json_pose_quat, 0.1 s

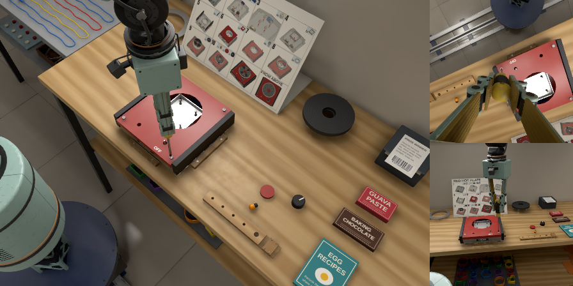R 10 -531 224, 0 0 -100, 99 16 0, 30. Base. Camera -534 -585 947, 54 -6 -84, -12 -99 0
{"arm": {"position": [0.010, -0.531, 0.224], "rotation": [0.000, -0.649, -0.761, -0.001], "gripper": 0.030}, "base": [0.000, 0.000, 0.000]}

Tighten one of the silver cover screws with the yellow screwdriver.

{"arm": {"position": [0.010, -0.531, 0.219], "rotation": [0.000, -0.604, -0.797, -0.001], "gripper": 0.020}}
